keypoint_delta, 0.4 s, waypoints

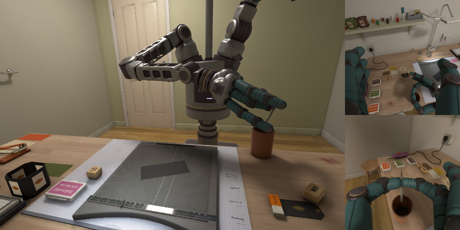R 334 167 563, 77 30 -56, -58 -2 -81, 0, tips 0 -16 208, 37 125 232, 0 10 211, -37 124 232. L 373 -172 564, -34 37 -87, -92 8 39, 202, tips 0 120 232, 37 -117 234, 0 -117 234, -37 -117 234. Camera 1120, -2 31 95, 100 5 0

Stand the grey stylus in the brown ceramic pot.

R489556504503493499503493499t500503498i500500500m500495498r500500500 L500500500500500500500500500
